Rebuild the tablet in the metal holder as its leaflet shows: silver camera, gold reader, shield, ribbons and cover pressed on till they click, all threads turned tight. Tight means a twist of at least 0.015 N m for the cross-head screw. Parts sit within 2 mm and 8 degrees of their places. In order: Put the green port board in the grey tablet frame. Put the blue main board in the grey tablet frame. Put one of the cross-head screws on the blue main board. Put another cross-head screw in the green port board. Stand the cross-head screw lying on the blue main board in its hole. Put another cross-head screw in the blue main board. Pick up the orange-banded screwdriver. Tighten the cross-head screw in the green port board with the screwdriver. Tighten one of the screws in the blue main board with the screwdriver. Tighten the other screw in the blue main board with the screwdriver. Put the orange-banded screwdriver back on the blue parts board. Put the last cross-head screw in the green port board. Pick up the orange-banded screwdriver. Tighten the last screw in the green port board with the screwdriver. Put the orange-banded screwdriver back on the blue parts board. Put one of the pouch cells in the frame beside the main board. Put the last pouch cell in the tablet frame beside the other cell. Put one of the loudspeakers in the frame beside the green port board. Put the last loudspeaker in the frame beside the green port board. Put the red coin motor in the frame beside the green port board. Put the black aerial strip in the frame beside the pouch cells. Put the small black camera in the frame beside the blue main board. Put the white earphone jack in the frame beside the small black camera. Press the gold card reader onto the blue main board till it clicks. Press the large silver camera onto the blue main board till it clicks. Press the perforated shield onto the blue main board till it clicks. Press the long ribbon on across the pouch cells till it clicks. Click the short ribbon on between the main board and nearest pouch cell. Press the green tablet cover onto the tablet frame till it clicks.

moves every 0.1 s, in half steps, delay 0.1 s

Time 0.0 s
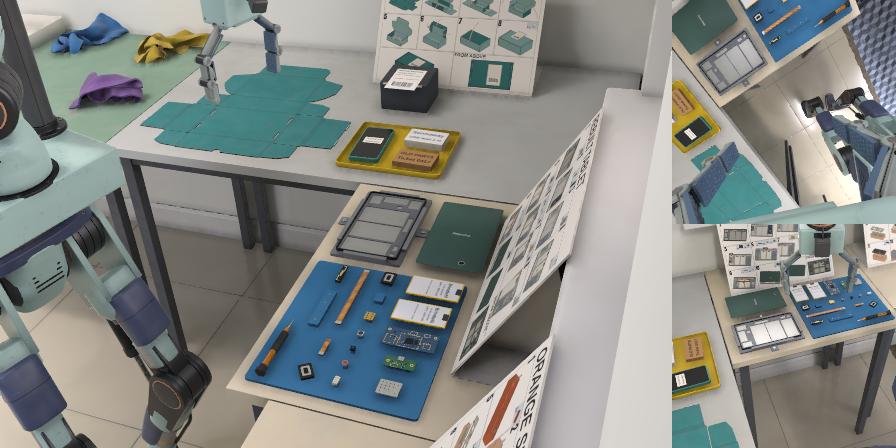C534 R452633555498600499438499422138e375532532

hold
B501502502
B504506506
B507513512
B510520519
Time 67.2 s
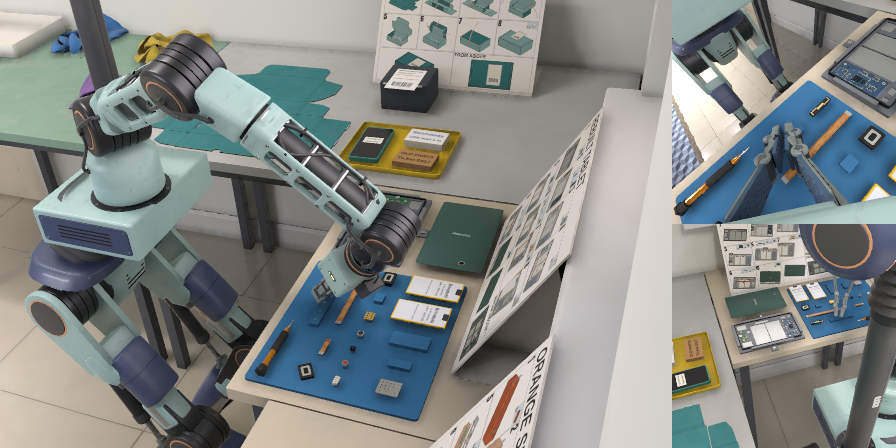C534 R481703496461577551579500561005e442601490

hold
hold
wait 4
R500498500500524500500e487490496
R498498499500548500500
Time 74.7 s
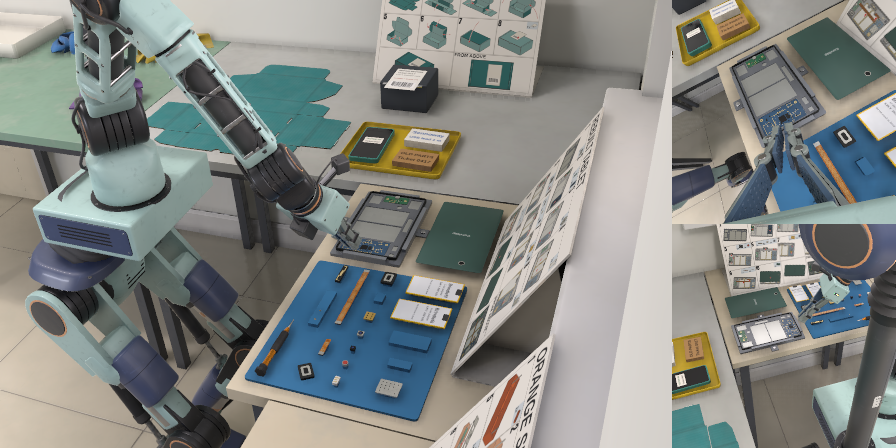C534 R495698531533582547582500442005e422570509

R538502596496486503500e548500543
R540504597496486503500e552504545
R539504594495486502500
R536506591495486502500
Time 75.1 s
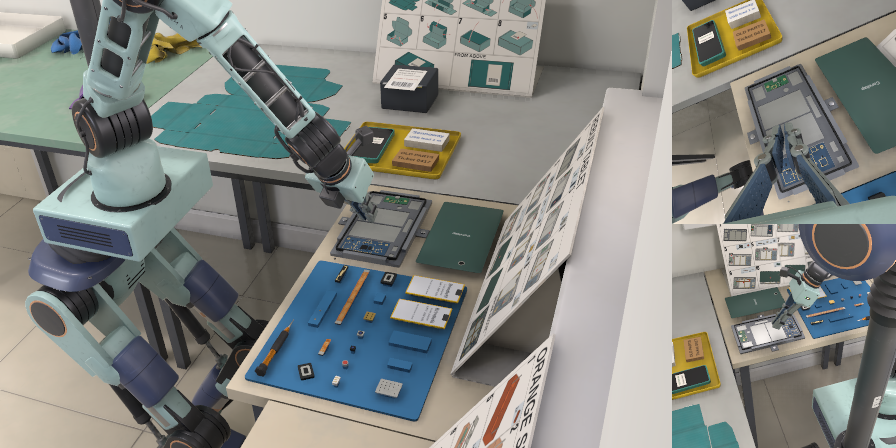C534 R504699553527584547588500452005e434571518

R534508585495486502500
R529512574495488502500
R524512561497492501500
R517514539498494499500
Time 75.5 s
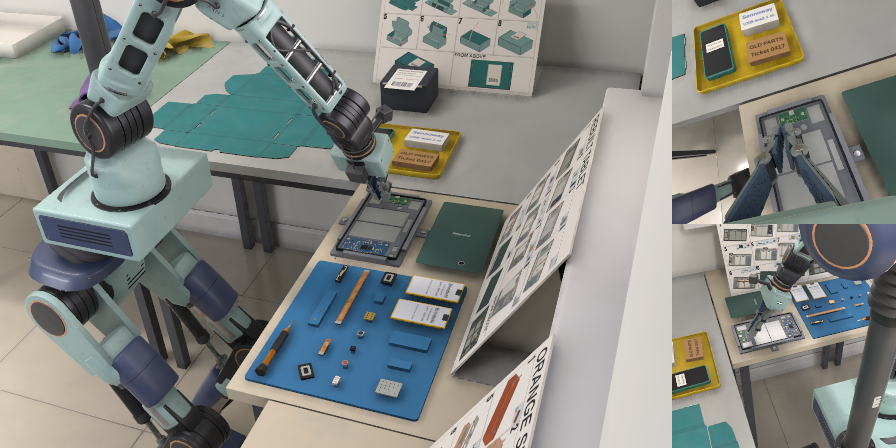C534 R511701571520586546592500461005e443574527

R511514523
R504508511
hold
R500500500
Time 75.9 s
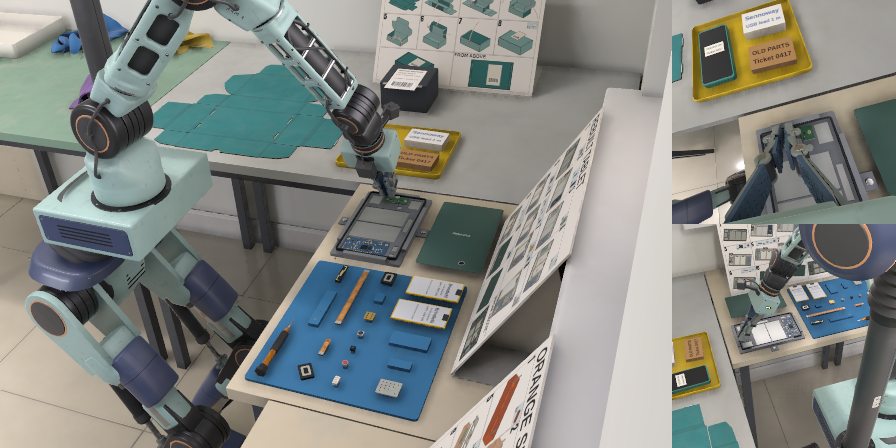C534 R513703575519587546593499462005e446575528

hold
hold
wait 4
R497488496499506502500
R494476490496514503500
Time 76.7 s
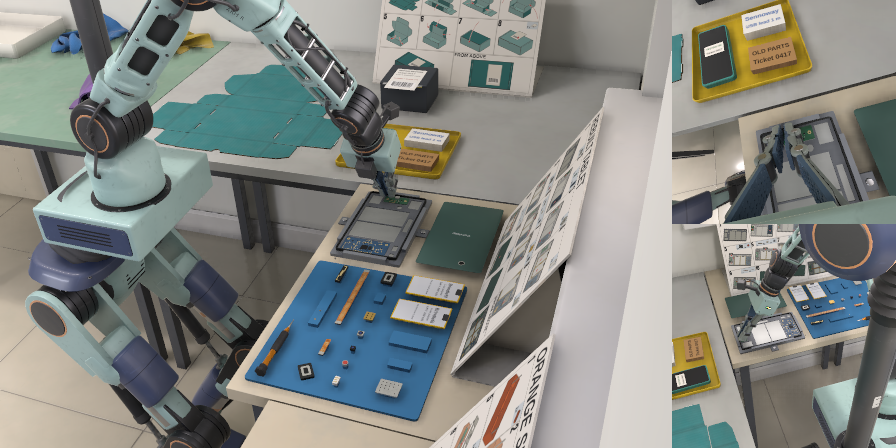C534 R513703575520587546592499462005e445574529

R484476474491528505500
R474482456485542508500
R471486446484550510500
R470490443485552513500
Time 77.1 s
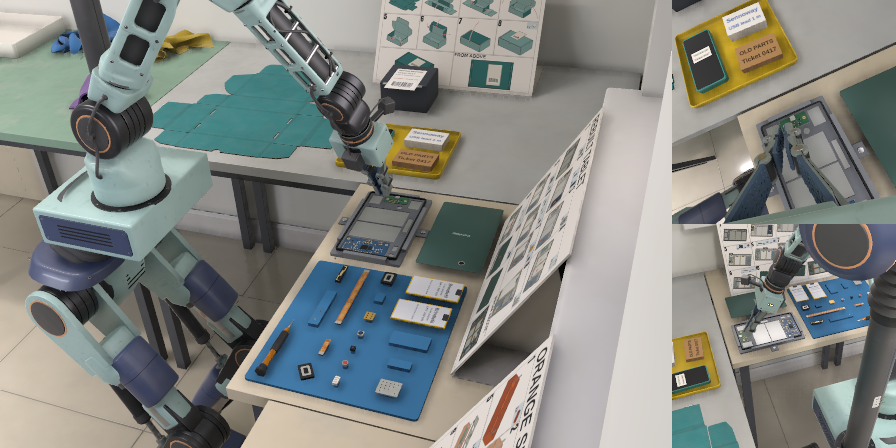C534 R509698568526591533580499440005e435566538

R469494440486552515500
R469496440488554516500
R470500439489554517500
R470502439489552517500
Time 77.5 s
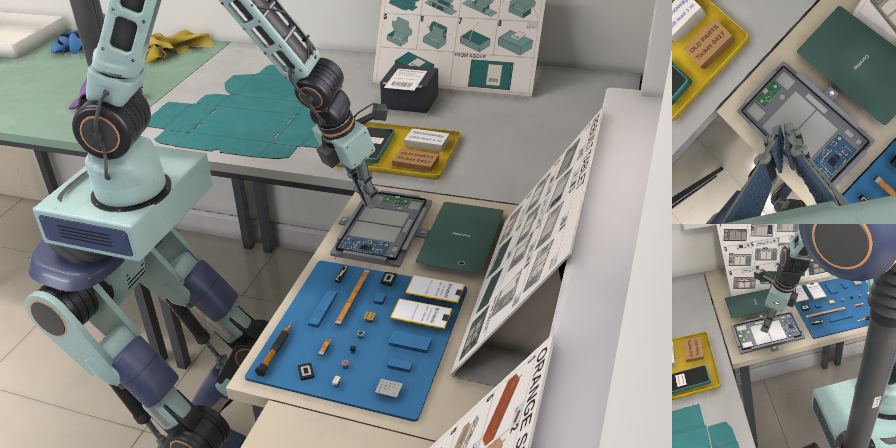C534 R502697555525596515550500413005e429562548

R468504438491552518500
R467504435493554519500
R468506433495554520500
R469508436497552521500
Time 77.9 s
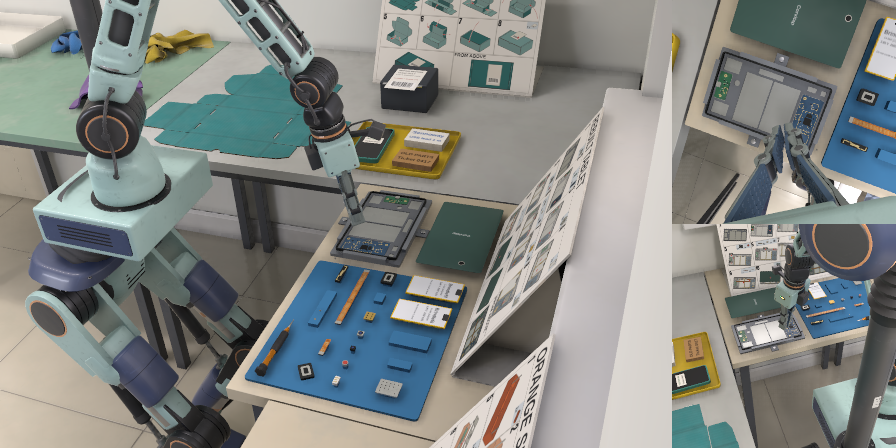C534 R495697541516599502512501401005e429562553

R471510441499548520500
R474512448501544516500
R479516461501532512500
R487516476501520507500
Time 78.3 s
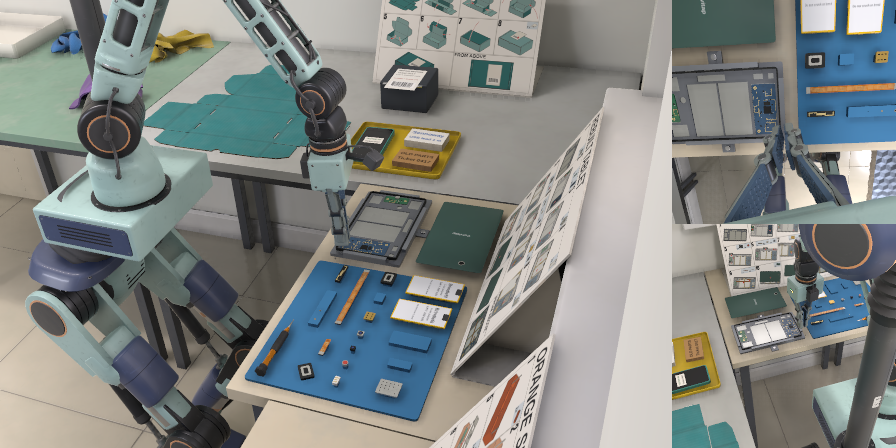C534 R488700529503600500477501403005e434564552

R494510488
hold
hold
hold
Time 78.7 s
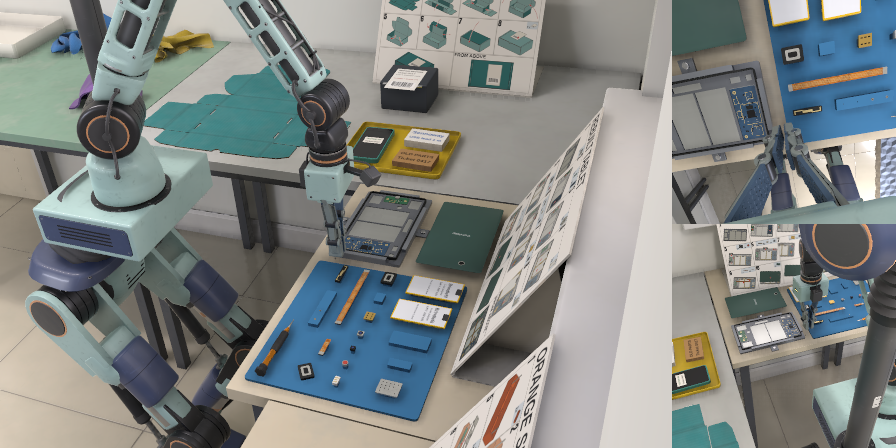C534 R487702527501600500471500404005e436565552

R500498500497524496500
R497494501495548491505
R496496503495558491500
R498498504495558493500e492498534
